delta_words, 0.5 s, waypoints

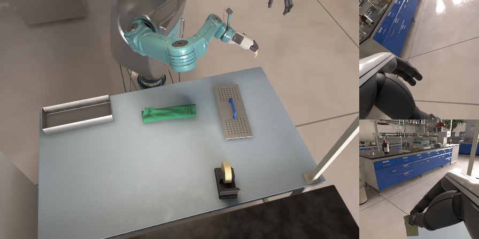R 320 895 1004, 65 69 32, 58 -18 -79, 0, tips 13 40 125, 17 51 126, 6 45 63. L 504 963 1373, 0 100 0, -79 0 62, 72, tips 15 -3 124, 22 -90 126, 4 -91 126. Base. Camera 1935, -1 82 57, 100 1 0

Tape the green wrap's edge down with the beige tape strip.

R right 41 away 156 ccw 9t503517494i503483493m500500500 L right 0 tipaway 0t500500500i500500500m500500500 B500500500
